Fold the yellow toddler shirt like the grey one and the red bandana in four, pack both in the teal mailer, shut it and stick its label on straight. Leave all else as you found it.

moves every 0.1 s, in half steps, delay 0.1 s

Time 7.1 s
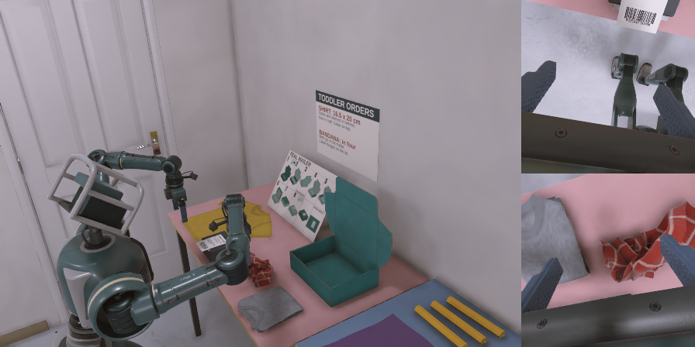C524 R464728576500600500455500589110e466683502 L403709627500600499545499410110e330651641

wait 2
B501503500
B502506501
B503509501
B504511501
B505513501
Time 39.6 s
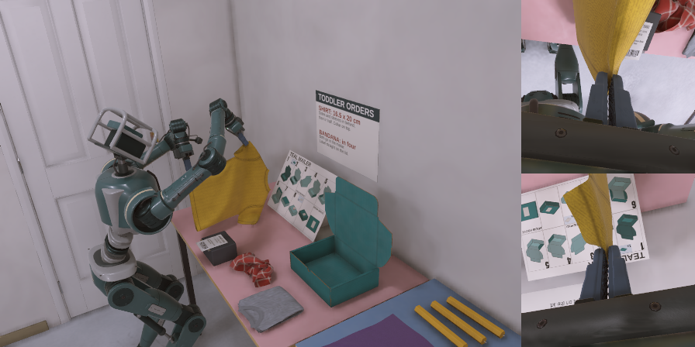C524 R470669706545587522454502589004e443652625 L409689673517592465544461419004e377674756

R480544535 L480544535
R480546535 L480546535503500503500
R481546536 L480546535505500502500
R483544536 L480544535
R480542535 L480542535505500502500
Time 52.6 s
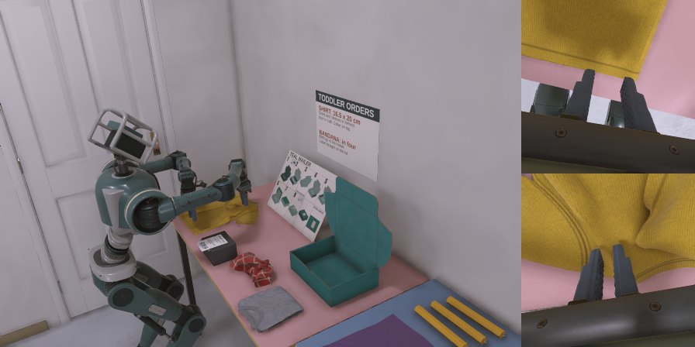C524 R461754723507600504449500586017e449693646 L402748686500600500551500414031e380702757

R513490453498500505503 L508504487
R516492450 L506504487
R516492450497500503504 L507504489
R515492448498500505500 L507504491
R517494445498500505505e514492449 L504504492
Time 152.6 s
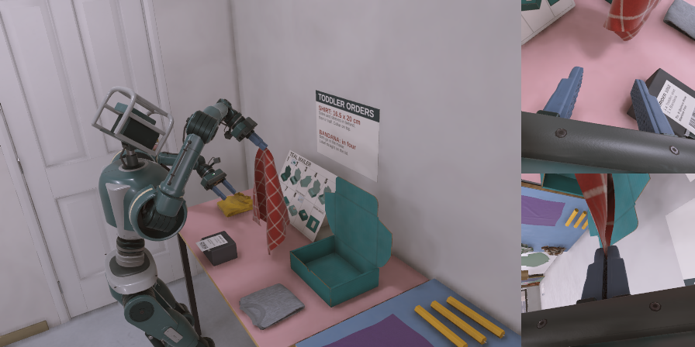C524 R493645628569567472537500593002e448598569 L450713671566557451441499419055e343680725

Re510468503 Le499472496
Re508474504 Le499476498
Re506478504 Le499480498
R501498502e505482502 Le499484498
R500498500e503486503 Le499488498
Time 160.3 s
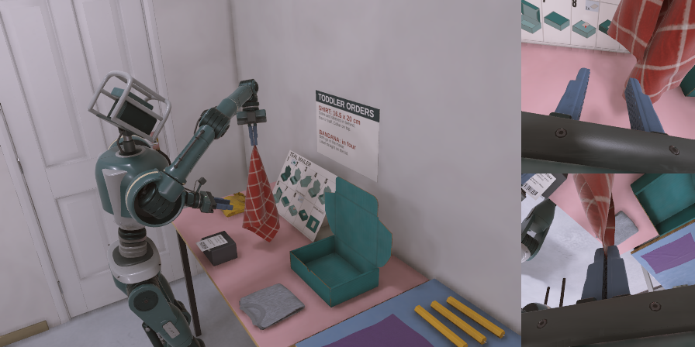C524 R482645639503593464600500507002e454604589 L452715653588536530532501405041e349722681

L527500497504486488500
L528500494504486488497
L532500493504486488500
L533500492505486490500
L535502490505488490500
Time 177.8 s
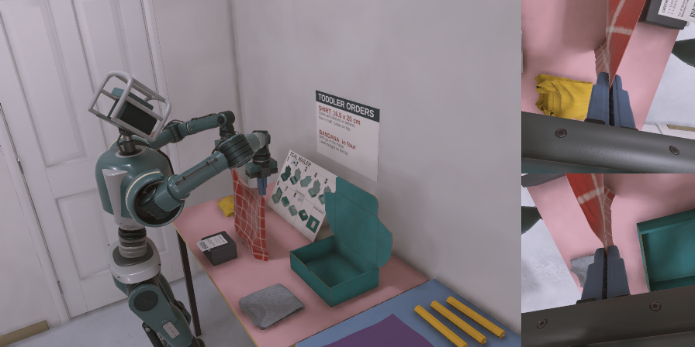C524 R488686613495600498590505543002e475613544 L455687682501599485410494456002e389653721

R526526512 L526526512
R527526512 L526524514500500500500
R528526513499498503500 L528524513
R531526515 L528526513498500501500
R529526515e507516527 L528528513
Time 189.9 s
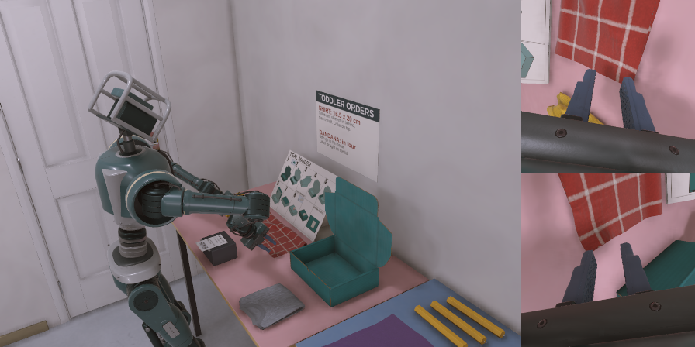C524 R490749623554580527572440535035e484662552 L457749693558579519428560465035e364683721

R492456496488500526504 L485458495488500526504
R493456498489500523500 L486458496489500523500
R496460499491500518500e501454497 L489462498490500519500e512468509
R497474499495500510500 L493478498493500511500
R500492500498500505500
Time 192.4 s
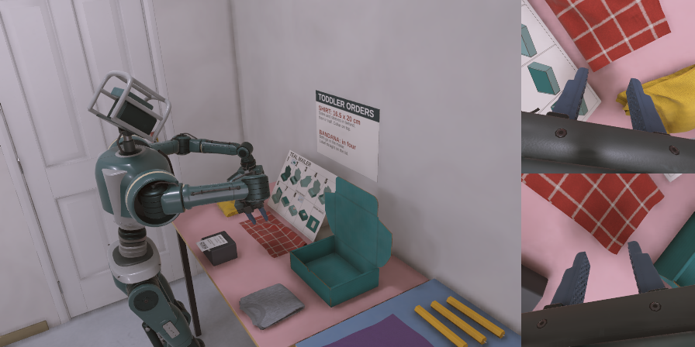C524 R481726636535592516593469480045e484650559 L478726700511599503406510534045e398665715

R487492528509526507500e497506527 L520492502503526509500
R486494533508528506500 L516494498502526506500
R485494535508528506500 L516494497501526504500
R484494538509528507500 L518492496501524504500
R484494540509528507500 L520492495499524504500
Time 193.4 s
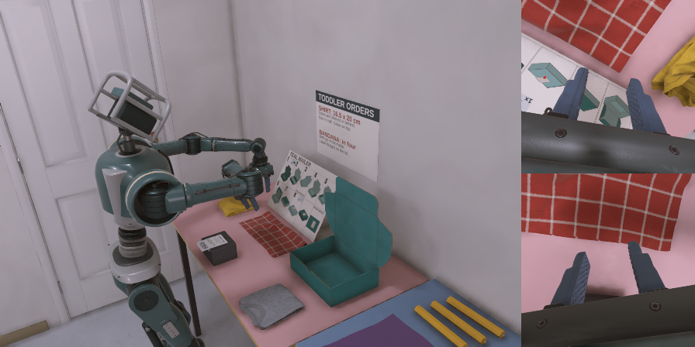C524 R473723658531594514571487431045e478655580 L487722697503600500432502573045e410663706

R483496548508524506500 L515496488501522502500
R483496548508524506500 L513498489499520504500
R485498548508524506500 L511498488499520504500e519492481
R484500546508522504500 L510498486499518503500e514492485
R484498546506520504500 L509498488501516502500e514492486
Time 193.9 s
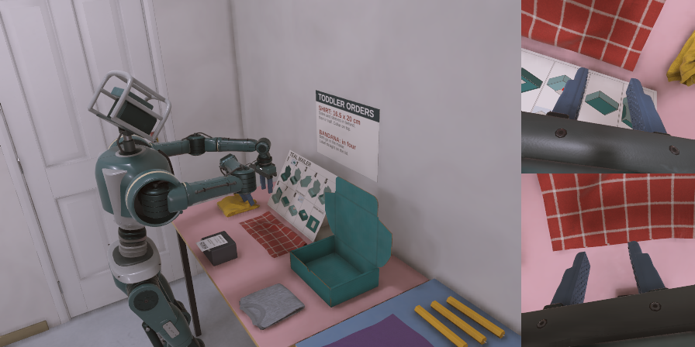C524 R468722671529595514554495416045e471658592 L490722694500600499447500585045e415661701

R486500543506518504500 L509500488501516502500
R488500538506516504500 L507500489498514501500
R493498524505510502500 L504500492498510501500
hold
hold
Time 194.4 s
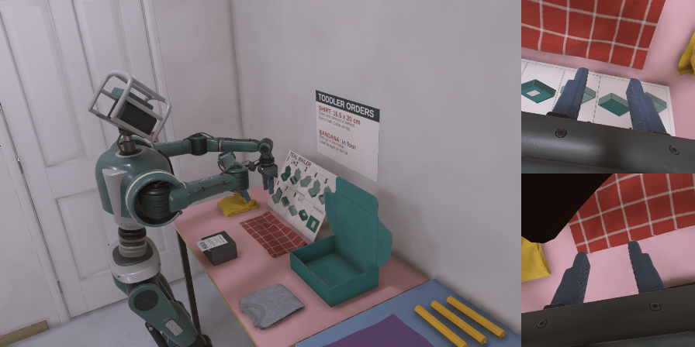C524 R466722679528595514544500410045e466659598 L492722692499600499457500590045e417661698

hold
B501498500
B502492500
L502500499 B503484500
B504476500
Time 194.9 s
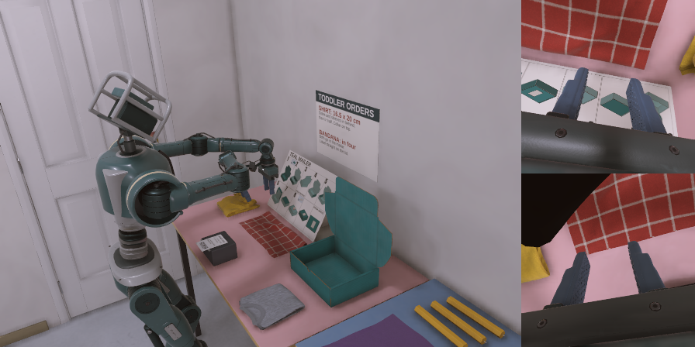C524 R468722676528595514544500410045e468659595 L494722689499600499456500590045e420661695

R501500497 B505472500
B505470501
B505471501
B505475500
B504481500
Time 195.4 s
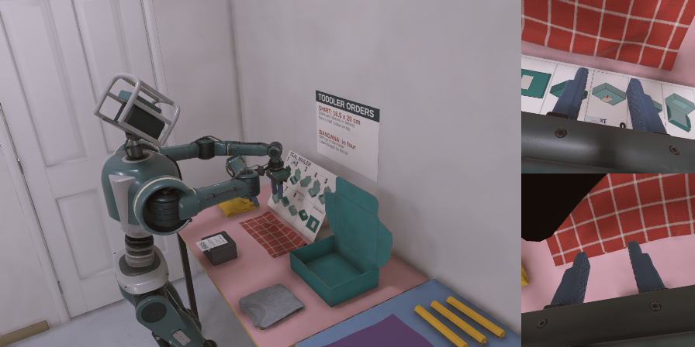C524 R476722664528595514544500410045e476659585 L502722677498600499456500590045e427661685

B502489500
hold
hold
hold
hold
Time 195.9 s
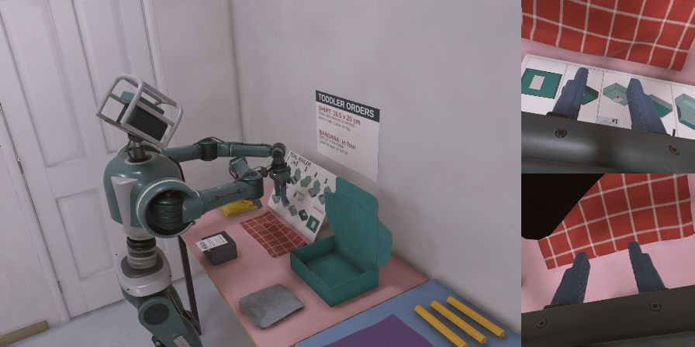C524 R479722661528595514544500410045e479659581 L505722674499600499456500590045e431661681

hold
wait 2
R500502500 L500502500
R500512500e500512500 L500512500e500512500
R500526500e500526500 L500526500e500526500
R500540500e500538500 L500540500e500538500
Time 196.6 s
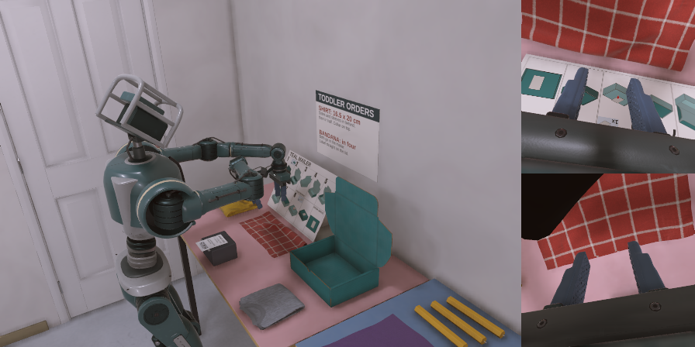C524 R479724661528595514544500410045e479662581 L505724674499600499456500590045e430664681

R500548500e500544500 L500548500e499544498
R500546500e498542501 L500546500e499542498
R500536500e500536500 L500536500e500534500
R500534500e500536500 L500534500e500536500
R500536500e500536500 L500538500e500538500
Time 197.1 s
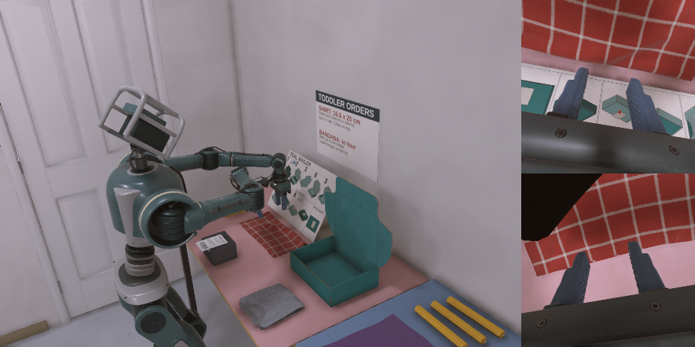C524 R479735661528595514544500410045e479673581 L505735674499600499456500590045e430674680

R500536500e500536500 L500536500e500536500
R500536500e500536500 L500534500e500534500
R500534500e500534500 L500532500e500534500
R500534500e500534500 L500534500e500534500
R500534500e500534500 L500536500e500534500
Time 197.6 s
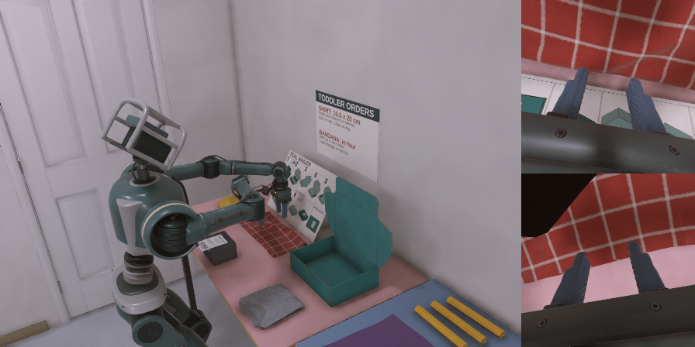C524 R479745661528595514544500410045e479683581 L505745674499600499456500590045e431684680

R500532500e500534500 L500534500e500534500
R500524500e502528499 L500524500e501530502
Re502516499 Le501520502
hold
hold
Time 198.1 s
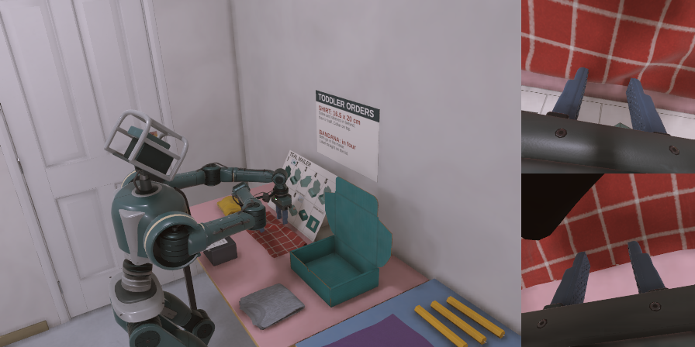C524 R479751661528595514544500410045e479689581 L505751674499600499456500590045e430690681

hold
hold
R500510500 L500510500
R500518500 L499518498
R502524499 L501524497
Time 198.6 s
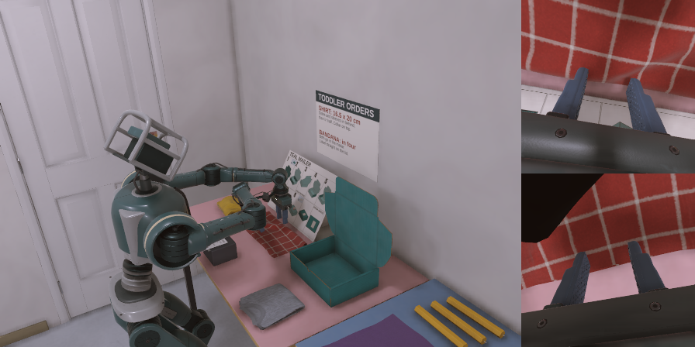C524 R479752661528595514544500410045e479689581 L505752674499600499456500590045e430691680

R502526499 L501526497
R502526499 L499528498
R502524499 L499526498
R500522500 L501524497
R499520498 L502520499
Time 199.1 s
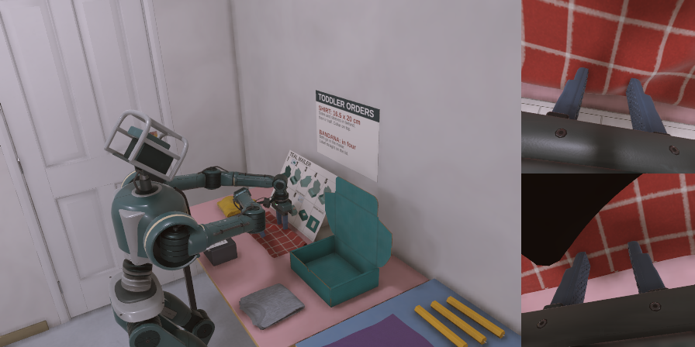C524 R479759661528595514544500410045e478693581 L505759673498600499456500590045e431695679

R502512499 L500512500
R502504499 L498504501500500500497
hold
hold
hold
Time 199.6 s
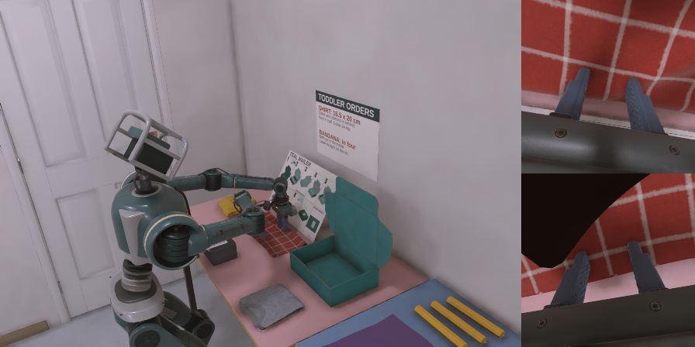C524 R479761661528595514544500410045e478694581 L505761673499600499456500590042e431696678

hold
R500502500 L500502500
R501504502 L500504500500500500503
R503506501 L500506500
R503506501 L500508500
R502508499 L502508499500500500497
R500508500498502501497 L502508499
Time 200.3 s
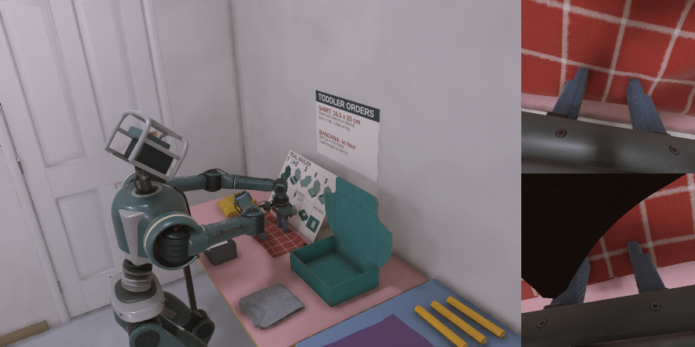C524 R480762661528595514544500410045e478695581 L505763673499600499456500590044e431696678

R503510501498502501492 L500508500500500500496
hold
R502508499
L500510500
R502508499501500502495 L500508500500500500494
hold
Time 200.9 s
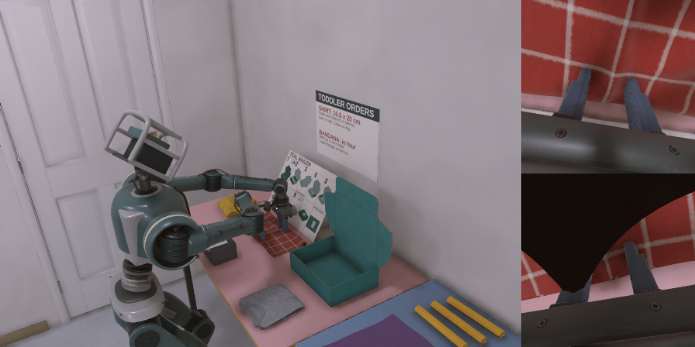C524 R480762661528595513544500410033e477695582 L505763673499600499456500590034e431696678

hold
hold
R502508499500500500494 L500508500499500503494
hold
hold
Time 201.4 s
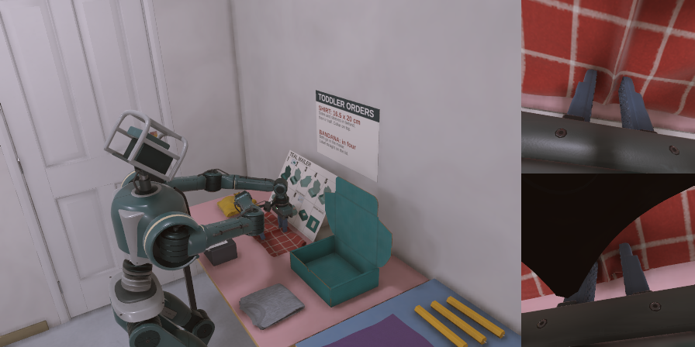C524 R480762661528595514544500410026e478695581 L505763673499600499456500590027e431696678

hold
R500508500500500500494 L498508501500500500494
hold
R500510500
hold
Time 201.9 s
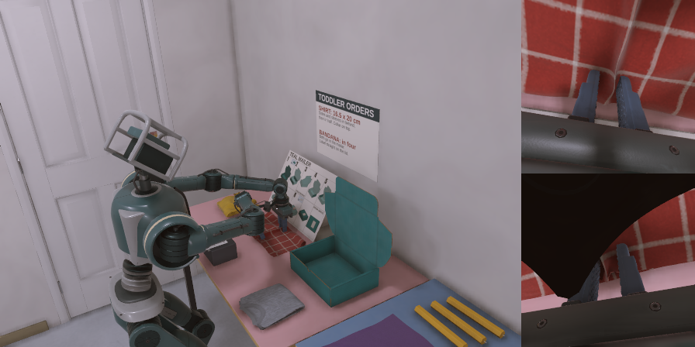C524 R480762661528595514544500410021e478695581 L505763673499600500456500590021e431696678

R500508500499500503495 L500510500498500501494
hold
hold
L498508501501500502500
R500510500500500500494 L498508501501500502495
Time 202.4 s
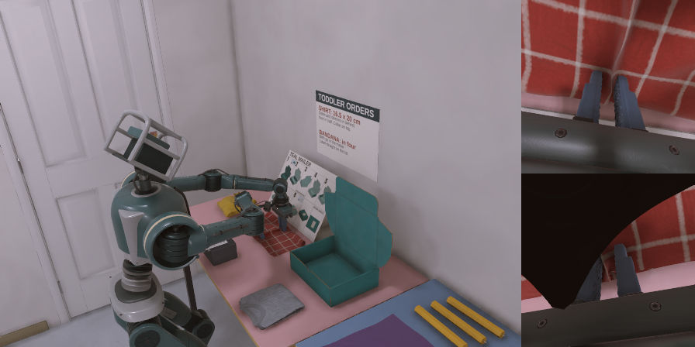C524 R480762661528595514544500410016e477695581 L505763673499600499456500590015e431696678

hold
R500508500 L500508500
hold
R500508500501500502497 L498508501500500500496
hold
R501510497 L500508500498500501503
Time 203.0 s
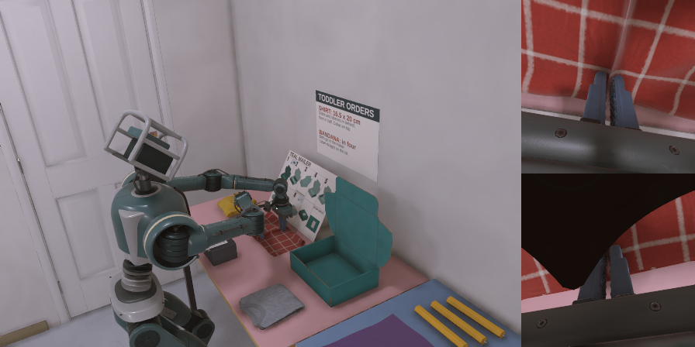C524 R480762662528595514544501410006e478695581 L505763674499600500456500590005e431696678

hold
R501510497498500501495 L500510500501500502495
hold
L500508500
hold
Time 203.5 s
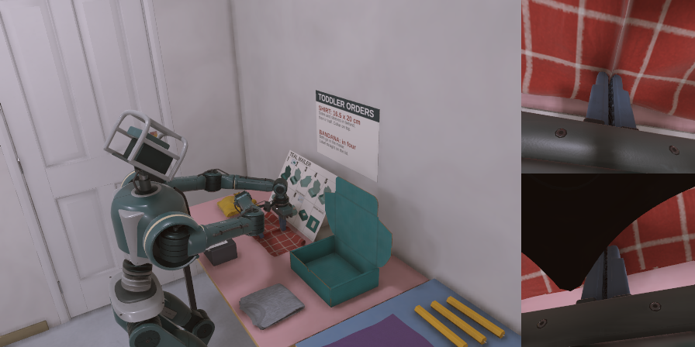C524 R480762662528595515544501410002e478695581 L505763674499600500456500590002e431696678

hold
L499508498
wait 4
R501502497498502501500 L500502500
R501496497 L500494500
R502488499 L500486500498500501500
R502480499 L500480500
R500478500498500501500 L500480500
